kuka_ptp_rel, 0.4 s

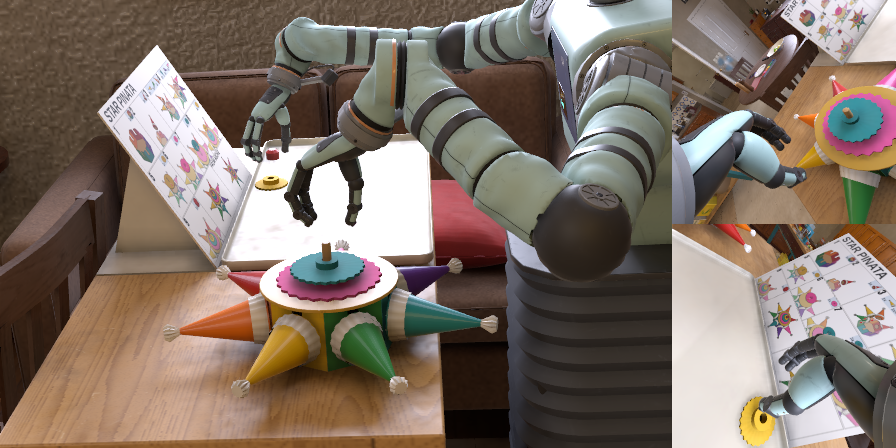R joints 44 62 -21 73 113 -81 -17, 574 -386 83, 0 1 -100, 71 70 1, 49, tips 12 8 105, 18 70 105, 4 70 105. L joints 30 80 -1 135 104 -99 71, 413 280 224, 0 0 -100, -97 25 0, 36, tips 13 -15 105, 18 -64 105, 3 -64 105. Torso joints 235. Base. Camera 297 1504 716, 8 -92 -38, -100 -6 -7

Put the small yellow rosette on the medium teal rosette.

R: PTP_REL {A1 1.59, A2 -2.46, A3 1.06, A4 -11.20, A5 1.23, A6 -1.36, A7 -9.30}
R: GRIP(49.2)
L: PTP_REL {A1 -0.11, A2 0.06, A3 0.14, A4 0.10, A5 0.04, A6 0.02, A7 0.04}
